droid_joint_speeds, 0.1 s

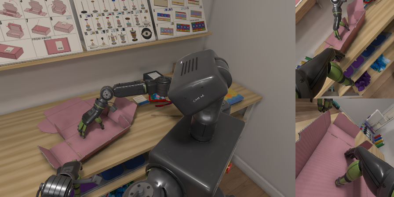R joints 82 23 -88 72 102 -52 -32, 559 -6 766, 1 1 -100, 27 96 2, 90, tips 15 -7 124, 21 99 125, 4 98 124, -13 100 122, -28 100 105. L joints 72 85 -84 138 63 -40 23, 366 215 794, 12 -10 -99, -76 63 -15, 90, tips 15 6 124, 21 -99 126, 4 -99 126, -12 -100 122, -28 -100 105. Torso joints 264. Base. Camera -79 387 1466, 49 -66 -57, -80 -61 2

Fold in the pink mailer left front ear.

[0.00, -0.01, 0.00, -0.01, 0.00, 0.00, 0.00, 0.07, 0.000, 0.000, 0.000, 0.000, 0.000, 0.000, 0.000, 0.000, 0.000, 0.000, 0.000, 0.000, 0.000, 0.000, 0.000, -0.01, -0.04, 0.00, -0.05, 0.00, 0.01, -0.02, 0.06, 0.000, 0.000, 0.000, 0.000, 0.000, 0.000, 0.000, 0.000, 0.000, 0.000, 0.000, 0.000, 0.000, 0.000, 0.000, -0.001, 0.000, 0.000, 0.00]
